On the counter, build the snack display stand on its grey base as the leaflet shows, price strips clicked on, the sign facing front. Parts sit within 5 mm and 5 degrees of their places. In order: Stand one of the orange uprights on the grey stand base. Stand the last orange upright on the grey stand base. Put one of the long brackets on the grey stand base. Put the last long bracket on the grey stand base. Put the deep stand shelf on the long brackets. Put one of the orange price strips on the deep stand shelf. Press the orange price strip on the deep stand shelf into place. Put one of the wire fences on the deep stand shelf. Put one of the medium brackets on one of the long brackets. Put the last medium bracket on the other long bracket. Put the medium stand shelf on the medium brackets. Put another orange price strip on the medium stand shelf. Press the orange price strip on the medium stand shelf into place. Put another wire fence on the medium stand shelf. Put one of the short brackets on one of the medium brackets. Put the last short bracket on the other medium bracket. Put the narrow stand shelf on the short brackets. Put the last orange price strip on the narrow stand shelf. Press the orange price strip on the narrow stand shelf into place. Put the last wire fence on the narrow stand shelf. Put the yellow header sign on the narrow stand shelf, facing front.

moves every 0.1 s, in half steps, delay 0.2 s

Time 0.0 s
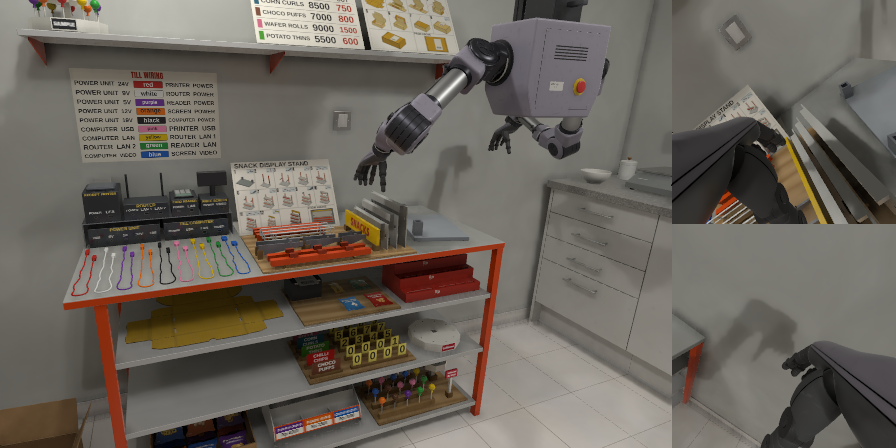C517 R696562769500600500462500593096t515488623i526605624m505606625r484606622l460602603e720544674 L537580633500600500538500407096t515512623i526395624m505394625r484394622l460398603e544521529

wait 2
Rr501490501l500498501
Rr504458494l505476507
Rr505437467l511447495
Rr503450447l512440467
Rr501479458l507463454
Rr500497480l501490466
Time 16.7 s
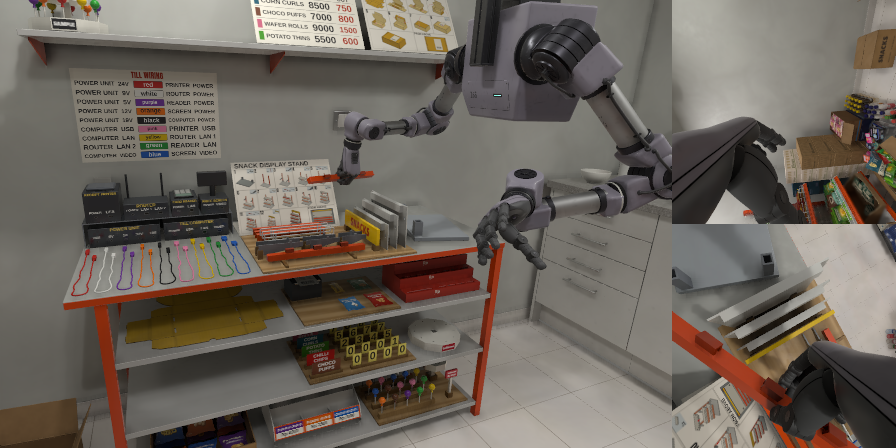C517 R511578663446562557543578454013t515530624i521559625m505558625r488542556l472539551e593524672 L578569430508551415595521522096t515512623i526395624m505394625r484394622l460398603e676540484

B454492433
B460492441
B469493453
B478495467
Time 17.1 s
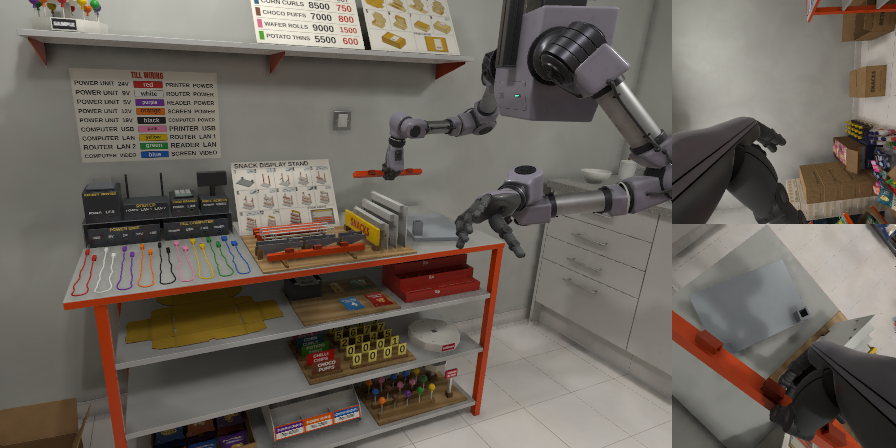C517 R557578689459562566532578447013t515530624i521559625m505558625r488543556l472540551e640524681 L575569448491551415598521502096t515512623i526395624m505394625r484394622l460398603e682540480

B488498481
hold
hold
R497498500
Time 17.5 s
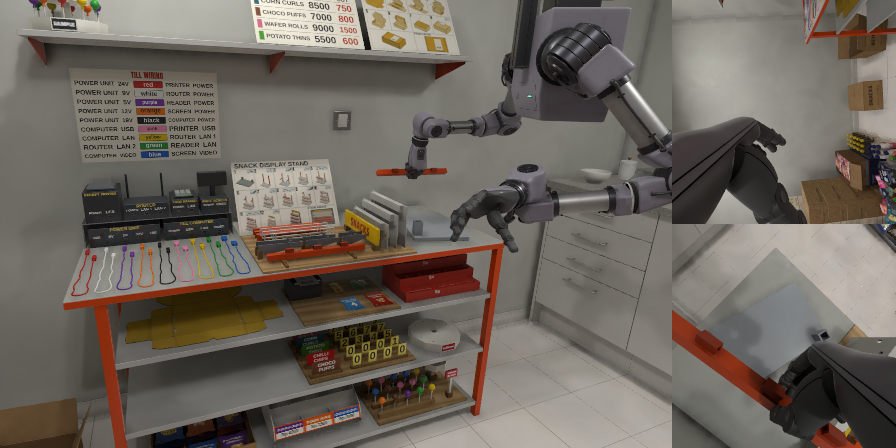C517 R578578697465562570528578444013t515530624i521559625m505558625r488543556l472540551e664524681 L574569455483551416598521493096t515512623i526395624m505394625r484394622l460398603e684540477

hold
hold
hold
R503500508506496500500
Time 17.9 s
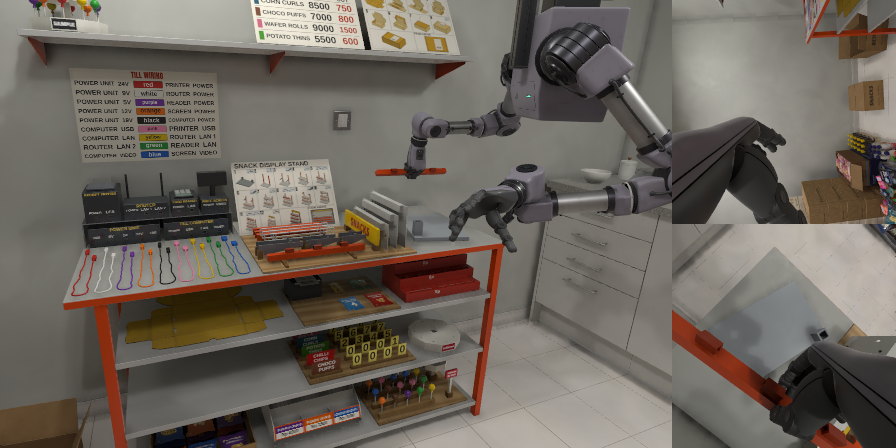C517 R577578696465562570528578444013t515530624i521559625m505558625r488543556l472540551e663525681 L574569454483551416598521493096t515512623i526395624m505394625r484394622l460398603e684540476

R507500516511490500500
R510500524520486500500
R510500530525484500500
R511502531527480499500
R511498534530476499500
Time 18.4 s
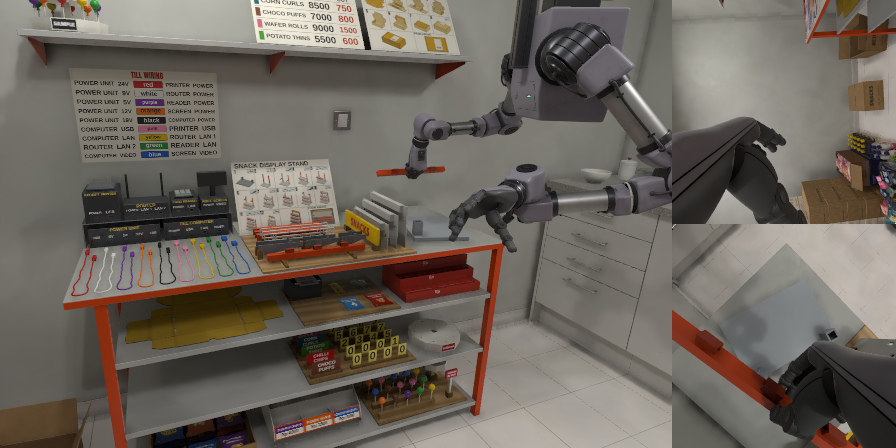C517 R578578700460556572530582452013t515530624i521559625m505558625r488543556l472540551e665524681 L574569455483551416598521493096t515512623i526395624m505394625r484394622l460398603e684540476

R511496534531476500500
R510496530531476500500
R510496527531478500500
R508494525531476500500
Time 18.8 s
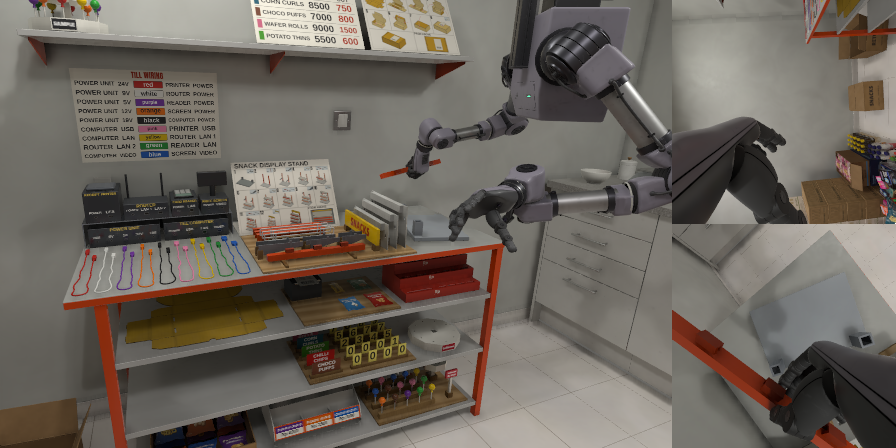C517 R579577707449541575536590476013t515530624i521559625m505558625r488543556l472540551e671523680 L574569455483551416598521493096t515512623i526395624m505394625r484394622l460398603e684540476

R508494523530476499500
R508494520531476497500
R508494517531478497500
R506494514533476499500
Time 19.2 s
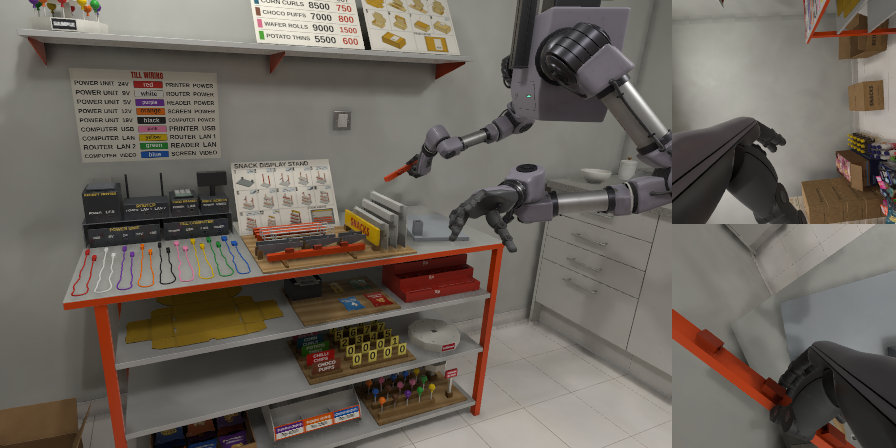C517 R580575712436525573538592502013t515530624i521559625m505558625r488543556l472540551e676521678 L574569454483551416598521493096t515512623i526395624m505394625r484394622l460398603e684540476

R506492514531476497500
R506494511531478497500
R504494510531478497500
R503498508533476496500
